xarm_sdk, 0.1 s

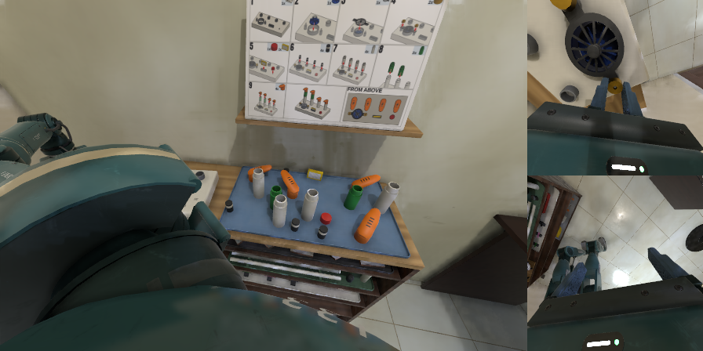R 283 -361 257, 0 0 -100, 0 -100 0, 110. L -70 796 96, 0 0 -100, -100 -9 0, 25. Base. Head 49 41. Camera 84 64 531, 49 57 -66, 76 -65 0
right.set_servo_cartesian([282.6, -361.3, 257.5, -180.0, 0.0, 0.0])
right.set_gripper_position(850)
left.set_servo_cartesian([-70.4, 795.7, 96.2, 179.8, -0.1, -84.7])
left.set_gripper_position(190)
base.move(0.0, 0.0, 0.0)
head.move(49.4, 41.3)

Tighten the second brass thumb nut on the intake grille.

right.set_servo_cartesian([282.2, -361.5, 257.1, -180.0, 0.0, 0.0])
left.set_servo_cartesian([-70.2, 795.6, 96.3, 179.8, -0.1, -85.9])
left.set_gripper_position(113)
head.move(49.3, 41.2)
